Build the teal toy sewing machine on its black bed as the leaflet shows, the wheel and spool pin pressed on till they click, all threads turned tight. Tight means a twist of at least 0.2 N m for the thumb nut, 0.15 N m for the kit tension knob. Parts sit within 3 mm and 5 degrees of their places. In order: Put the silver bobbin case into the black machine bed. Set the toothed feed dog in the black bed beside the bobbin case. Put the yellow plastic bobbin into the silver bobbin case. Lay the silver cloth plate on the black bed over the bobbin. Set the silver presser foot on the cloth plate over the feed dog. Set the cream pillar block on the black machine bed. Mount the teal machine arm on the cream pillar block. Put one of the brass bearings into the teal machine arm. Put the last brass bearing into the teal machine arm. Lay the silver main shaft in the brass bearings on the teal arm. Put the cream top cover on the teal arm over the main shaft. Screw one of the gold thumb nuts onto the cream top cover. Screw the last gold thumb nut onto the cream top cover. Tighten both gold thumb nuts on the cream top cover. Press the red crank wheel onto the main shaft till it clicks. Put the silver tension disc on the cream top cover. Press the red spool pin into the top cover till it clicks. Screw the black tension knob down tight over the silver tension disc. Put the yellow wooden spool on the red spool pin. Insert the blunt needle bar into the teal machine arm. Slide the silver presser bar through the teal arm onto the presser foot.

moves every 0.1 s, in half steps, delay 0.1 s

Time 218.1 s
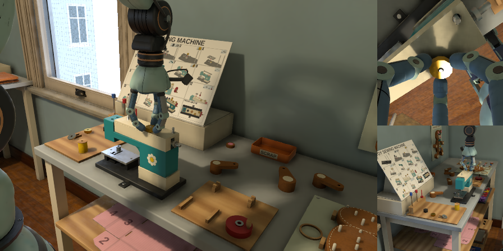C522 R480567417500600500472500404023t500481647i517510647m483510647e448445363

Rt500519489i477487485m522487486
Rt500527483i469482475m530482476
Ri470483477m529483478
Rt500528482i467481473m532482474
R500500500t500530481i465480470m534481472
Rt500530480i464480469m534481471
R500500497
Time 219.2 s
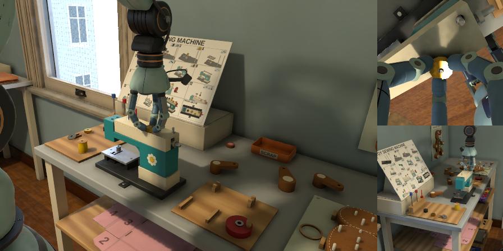C522 R479568417500600500482500402018t500483645i515509645m485506644e448445363

R500500494500470500500
R500500494500470500500t500530480i466477469m537485471
R500500494498468501500
R500500494498468501500i468475470m538488471
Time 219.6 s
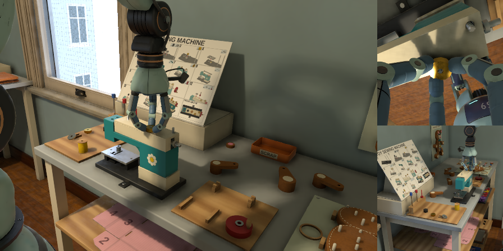C522 R480568417500600500505500400018t500483645i513512645m483503644e448445363

R500500494500468500500
R500500494500468500500i471473471m539491472
R500500494498470501500t500529481i472472471m539493472
R500500494498468501500i473470471m539495473
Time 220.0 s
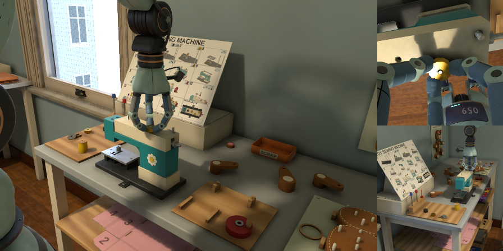C522 R480568417499600500527500404018t500483645i510514644m482501644e448445363

R500498494500466500500m539497474
R500498494500466500500i475468471m540498474
R500500494500468500500t499528482i477466472m540500475
R502498493497468500500t499528482i479465472m540502475
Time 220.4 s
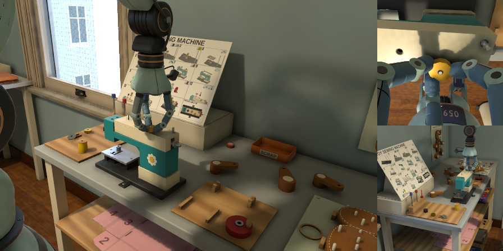C522 R480568417499600501548501412019t500484645i509515644m482499644e448445363

R502498493497466500500t499528482i480464473m540503476
R502500496500464500500t499528482i480464473m540504476
R503498495500466500500t499528482i479464472m540504476
R505498496500470500500t499529482i476465471m540502475
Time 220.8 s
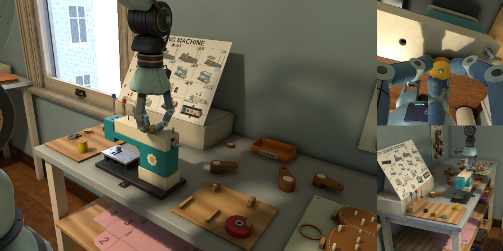C522 R479568416499600500567500426018t500483645i517509645m486505644e448445362

R506500500500480500500t499530480i470469468m538497473
Rt499531479i459479465m530487475
Rt500526482i470506485m515473480
Rt500518489i478510493m504474490
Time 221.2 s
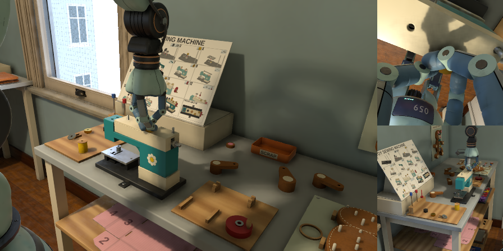C522 R477569414498600499573500432017t500491642i510483634m510518635e448445362

Rt500514491i482510496m500479494
R518494519503500497500t500508495i488513499m496482498
R517492520t500495501i500520507m484490506
Rt500488502i511526510m475497509
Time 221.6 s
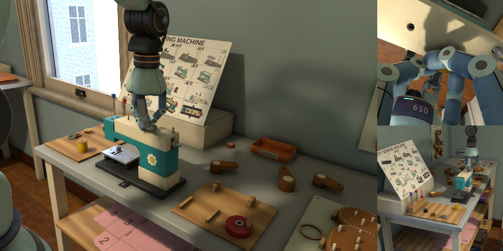C522 R478568415499600499573500432016t500487644i511485637m501517639e447445362

Rt500487501i514527510m476499507
R505500503t500490500i518521508m480500505
R500494500t500457503i506511505m497495500
R502490499i501505503m506493497
